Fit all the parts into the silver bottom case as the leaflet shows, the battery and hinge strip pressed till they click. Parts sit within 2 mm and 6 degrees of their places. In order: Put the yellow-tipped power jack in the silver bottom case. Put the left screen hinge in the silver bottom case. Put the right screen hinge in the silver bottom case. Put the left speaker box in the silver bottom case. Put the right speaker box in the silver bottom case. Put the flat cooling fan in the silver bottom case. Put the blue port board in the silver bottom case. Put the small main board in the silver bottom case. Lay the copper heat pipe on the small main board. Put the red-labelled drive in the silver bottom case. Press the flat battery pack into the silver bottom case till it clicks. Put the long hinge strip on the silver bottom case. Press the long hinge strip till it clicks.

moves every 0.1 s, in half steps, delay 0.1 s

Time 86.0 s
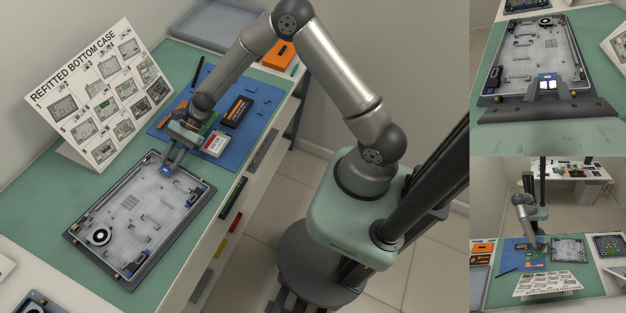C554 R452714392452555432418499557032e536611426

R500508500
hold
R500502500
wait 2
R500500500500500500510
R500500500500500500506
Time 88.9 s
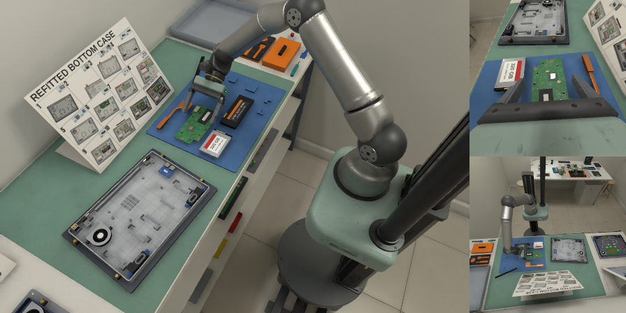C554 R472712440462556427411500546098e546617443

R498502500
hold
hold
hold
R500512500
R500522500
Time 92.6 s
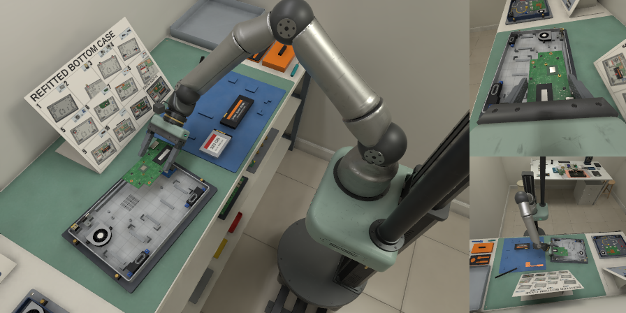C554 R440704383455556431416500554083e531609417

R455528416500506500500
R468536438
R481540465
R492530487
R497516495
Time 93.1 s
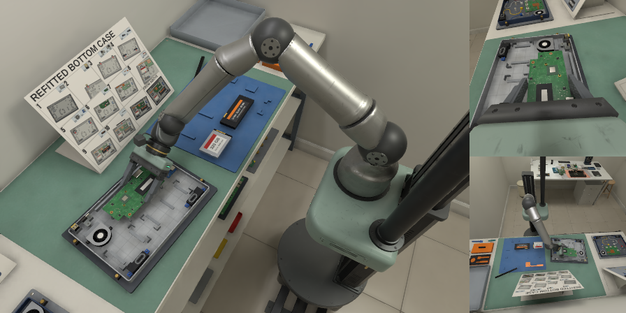C554 R431713366454557432417500556083e523617413

R500506502
R500504502
hold
R502500500
hold
hold
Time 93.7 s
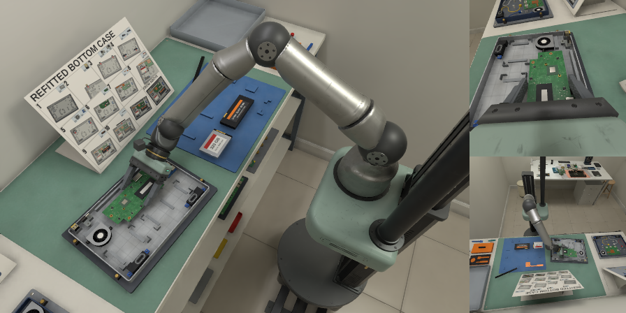C554 R431714366453557432418500557083e523618413

R500504500
R500508500
R500510500500502500500
R500510500
R500508500
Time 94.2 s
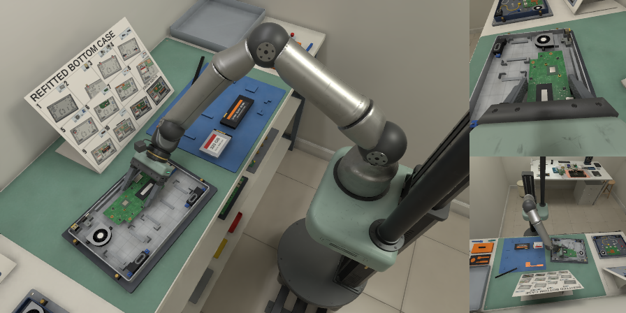C554 R431717366453557432418500557083e522619414

R500506500
hold
R500502500
R500502500
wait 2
R500502500500500500510
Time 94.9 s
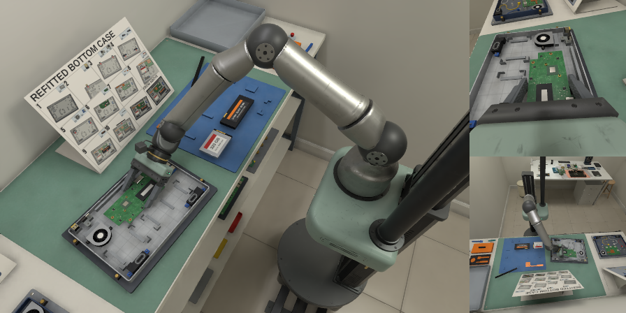C554 R431717366453556432418500557083e522620414

R500500500500500500505
hold
hold
hold
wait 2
R500482502
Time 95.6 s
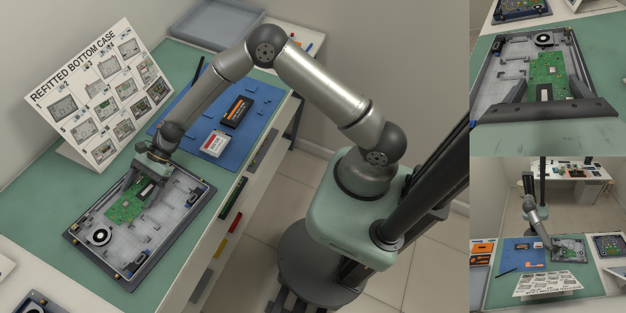C554 R431717366453556432418500557088e522620414

R500464510500500500460
R506452535500498500460
R512450565500496500460
R515456585500496500473
R517468596498496500500
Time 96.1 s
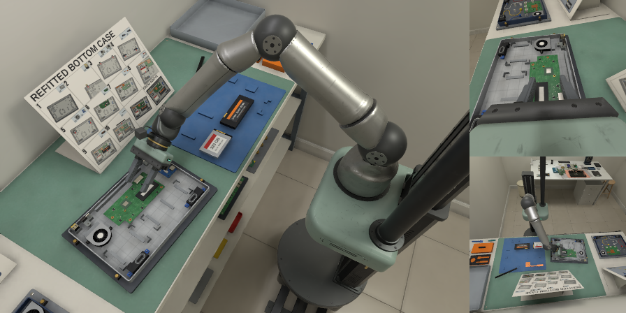C554 R433705379454556432417500556021e528613416

R516476602498494500500
R516480604498494500500
R518488602498496500500
R518492604498496500500
R517496606498494500500
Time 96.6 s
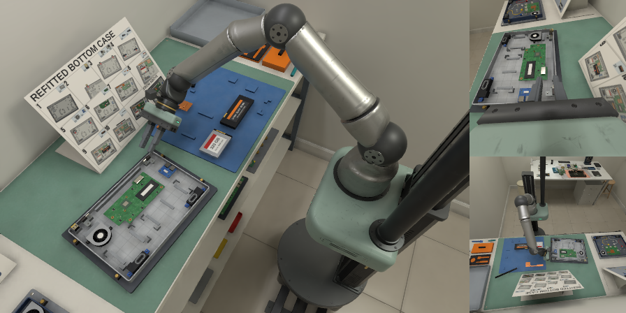C554 R438701407457555428415501552021e533615426

R518500604
R518506604500496500500
R516510602500494500500
R516522602498496500500
R515532594498496500500
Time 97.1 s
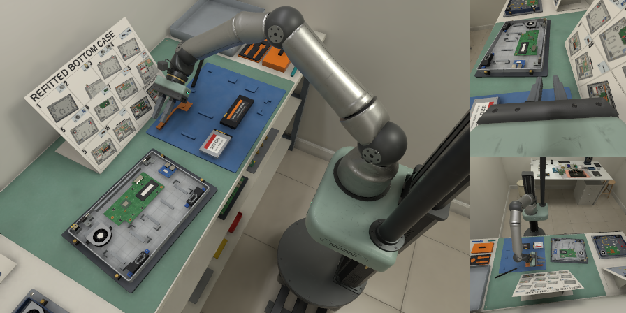C554 R443702433461555426412501548021e534627438

R511538567
R506540539
R503530517
R501518506
R498508500
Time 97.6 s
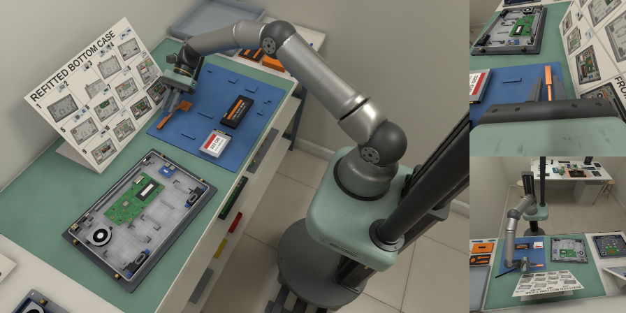C554 R445711447462554425411502546021e533637444

hold
hold
R500500500
hold
hold
R500512500498498502500
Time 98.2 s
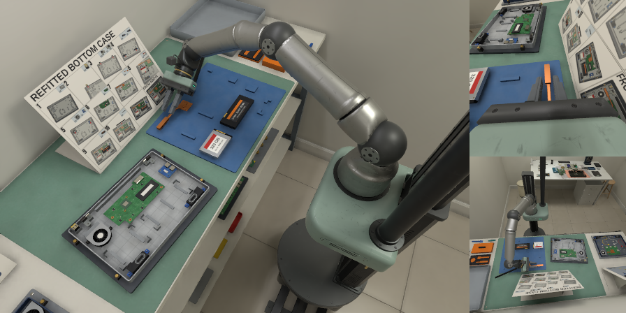C554 R445712447462555425412502547021e532638444

R500522498
R500522500
R500518500
R500514500
R500508500
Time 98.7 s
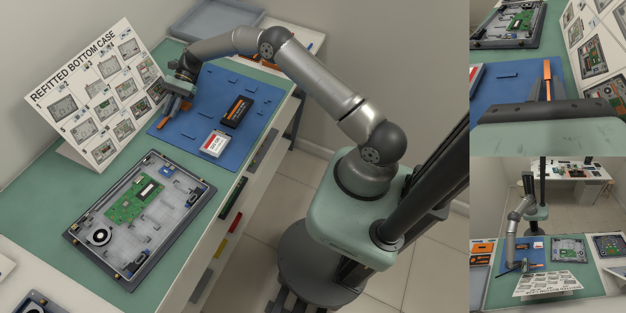C554 R445717447462553425411502546021e532642445

hold
hold
R500500500500500500479
hold
hold
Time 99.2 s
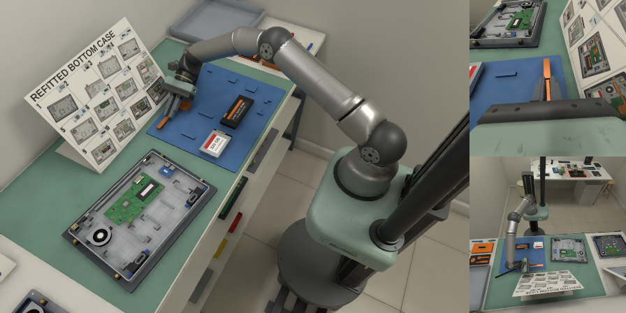C554 R445718447462553425411502546007e532642445

hold
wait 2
R499484496
R496468485
R486458459500502500500
R476458435
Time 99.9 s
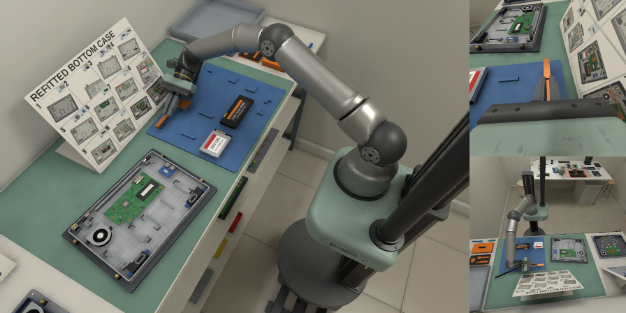C554 R444712442461553425412502547007e532636442

R471462418500502500500
R468470410500504500500
R467476403
R465480403500504500500
R465484403
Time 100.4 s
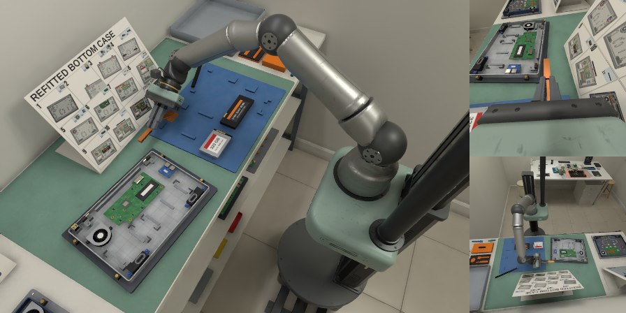C554 R434704417459553426413502549007e529624431

R467488403500504500500
R467492403
R465492403500504500500
R465496403
R465498401500504500500
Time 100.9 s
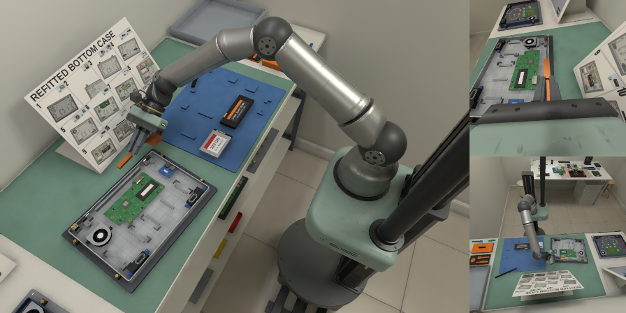C554 R425701390457554427414502552007e524621420

R465502401
R465504403502504500500
R465508403500504502500
R467512403500504502500
R466522407500504500500
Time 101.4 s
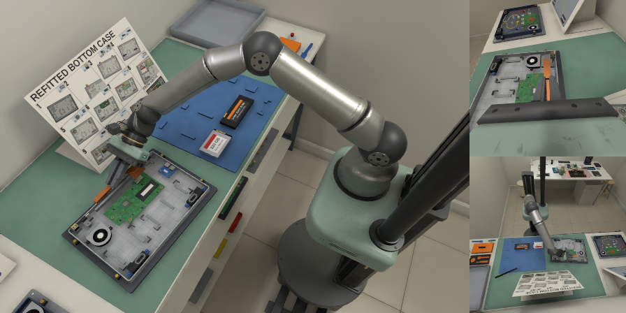C554 R415703363455554429416501555007e518623407

R469530414500504500500
R479536440
R489534466
R494526487
R499516496
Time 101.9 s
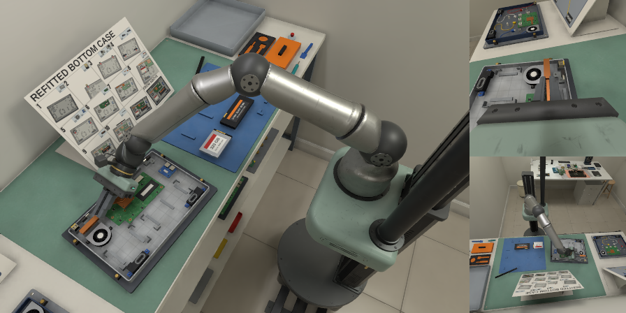C554 R410712348453554430417501556007e512631400

R500506502
R500504502
hold
hold
hold
R500504500502502500500
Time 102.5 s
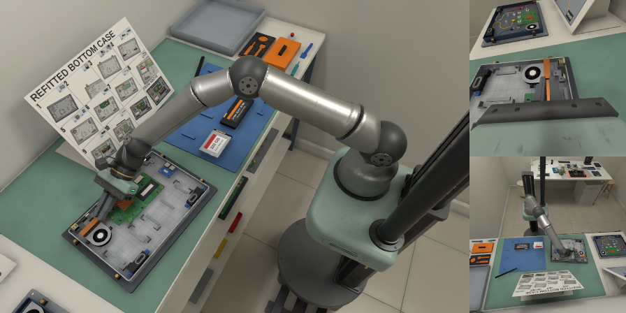C554 R410713348453554430417501556007e512632400

R500508500
R500508500
R500510502
R500508500
R500506500500500502500
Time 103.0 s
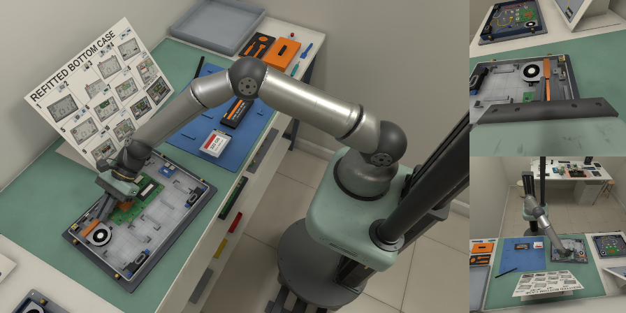C554 R409716348452554430418501557007e511633401

hold
hold
hold
R500500500500500500510
R500500500500500500506
hold
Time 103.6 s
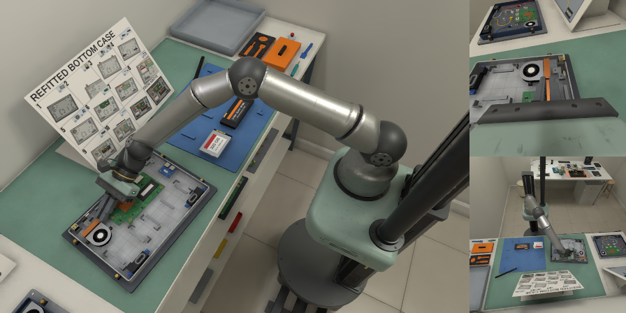C554 R410716349452553430418500557017e511633401

hold
hold
hold
hold
hold
R502482500
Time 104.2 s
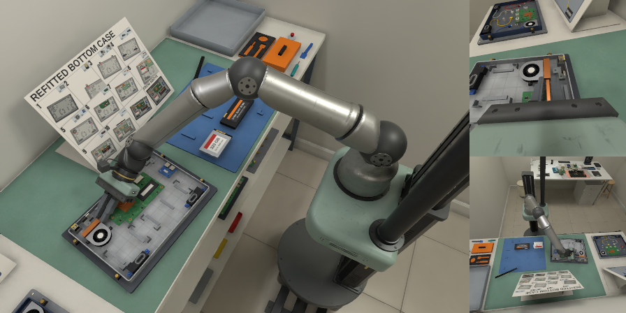C554 R410715349452554430418500557013e511633401

R509464506500500500540
R530454527502498498540
R551456549502498498540e539436524
R566462565500498498535e547436536
R576472571500496498500
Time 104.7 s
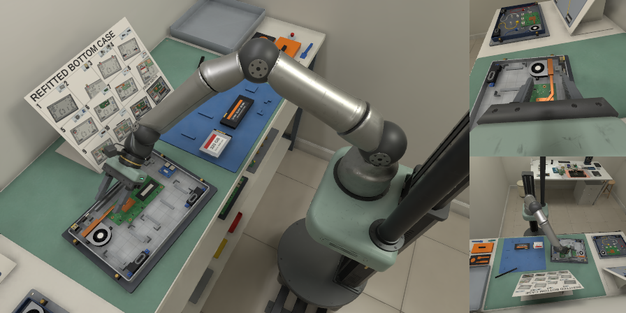C554 R420705358453554430417500556084e520619406

R579480574502494498500
R580484572
R579488574502496498500
R581490574502494498500
R581494574
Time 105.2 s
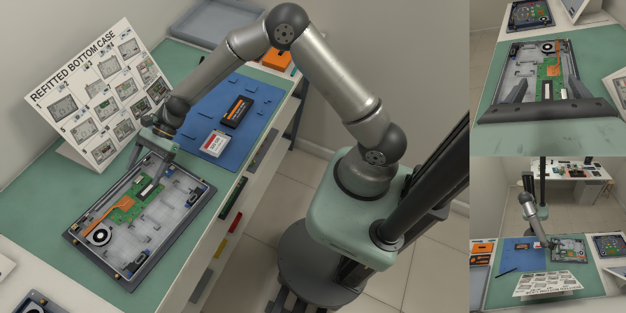C554 R444700380456556430415500553084e535606417

R581496576502496498500
R581498576502494498500
R581502576
R579504576500496498500
R579506576502496498500
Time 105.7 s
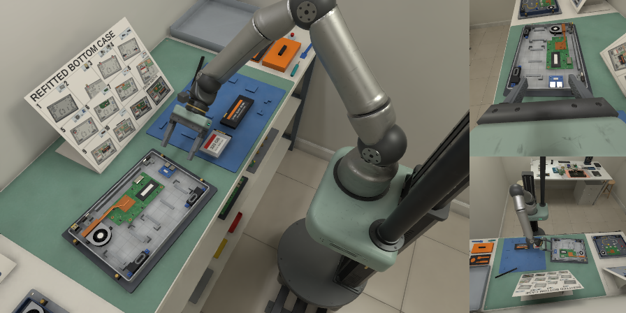C554 R464700399459558429414500550084e548599424

R581510574502494498500
R581514574
R577522573502496498500
R572528568502496498500
R554534551
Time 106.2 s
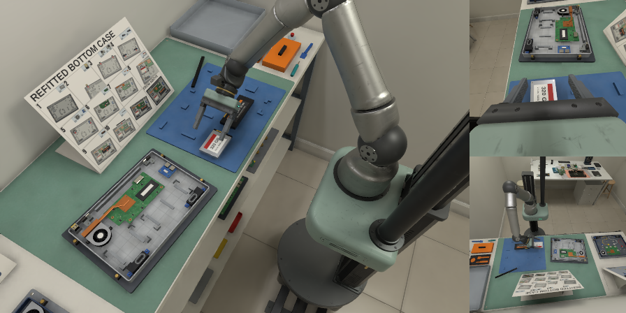C554 R486705419462559429412499547084e556598432

R535538532500498498500
R516530515
R505518505
R502508500
R500504500
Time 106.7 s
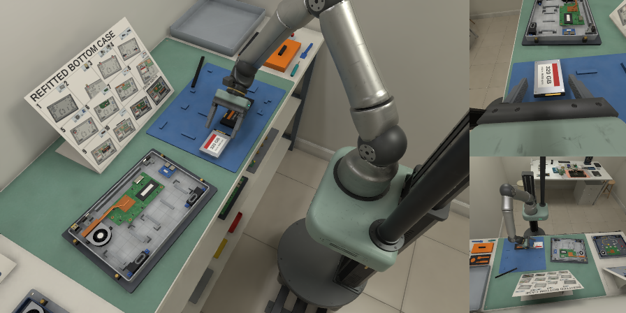C554 R491711423463560429411500546084e556602436

hold
hold
hold
R500512500
R498522500502500500500
R498522502
